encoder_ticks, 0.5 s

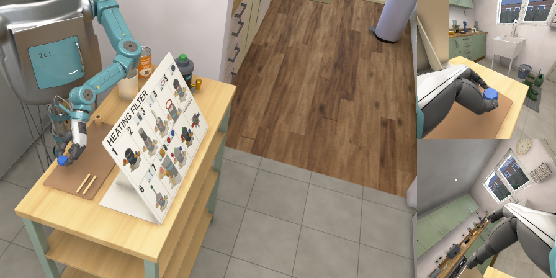R joints 47 71 19 118 -104 67 -81, 415 -378 526, 66 75 -6, 75 -65 14, 96, tips 15 -12 123, 21 106 124, 4 106 125. L joints 77 0 -84 67 40 -45 100, 579 -163 77, 5 -67 -74, -100 -8 0, 17, tips 17 -25 124, 16 -69 125, 6 -44 66. Torso joints 454. Base. Camera 1568 -367 1126, -55 45 -70, 57 82 8
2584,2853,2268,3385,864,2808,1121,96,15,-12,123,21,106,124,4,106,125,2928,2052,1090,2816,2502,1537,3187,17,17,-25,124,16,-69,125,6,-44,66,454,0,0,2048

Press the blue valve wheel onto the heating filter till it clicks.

2588,2857,2264,3384,865,2807,1123,96,15,-12,123,21,106,124,4,106,125,2960,2305,1123,3202,2475,1347,3329,1,21,-59,111,21,-35,111,6,-44,64,453,0,0,2048
